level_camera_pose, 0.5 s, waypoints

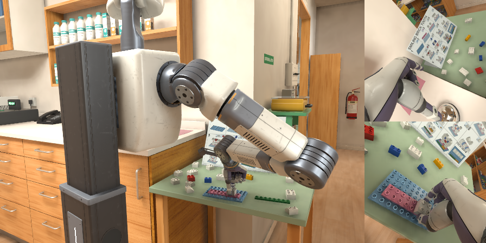R 182 414 1011, 0 100 2, 45 -2 89, 13, tips 15 28 124, 15 67 125, 6 45 62, -10 43 56, -22 42 51. L -124 65 1336, 0 100 0, -92 0 -39, 72, tips 15 12 123, 15 -105 124, 7 -44 74, -10 -40 66, -21 -39 60. Base. Camera 447, 0 14 99, 100 3 0
R546604503500600502545498589013t500500500i500500500m500500500r500500500l500500500 L469516584500600500408500461072t500500500i500500500m500500500r500500500l500500500 B500500500

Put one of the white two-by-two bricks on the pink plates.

R546603503500600502546498589000t507541480i508458477l501499501
